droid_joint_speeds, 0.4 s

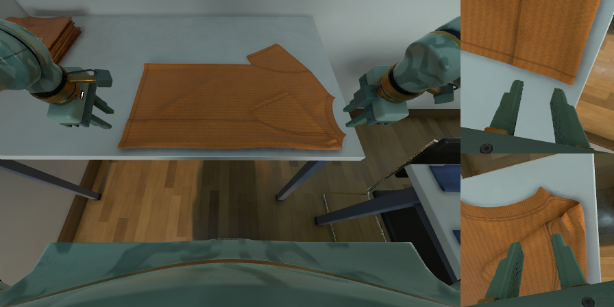R joints 86 71 -77 125 -137 99 -67, 470 -312 104, 24 0 -97, -97 0 -24, 32. L joints 77 71 -68 125 104 -103 -5, 464 319 105, 24 0 -97, -97 0 -24, 32. Torso joints 238. Base. Head 0 63. Camera 174 0 471, 45 0 -89, 0 -100 0

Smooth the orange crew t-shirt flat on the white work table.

[0.36, -0.52, -0.09, -0.89, 0.17, 0.38, -0.58, 0.71, 0.38, -0.43, -0.09, -0.79, 0.53, -0.47, -0.16, 0.71, -0.001, 0.000, 0.000, 0.000, 0.00, 0.00]
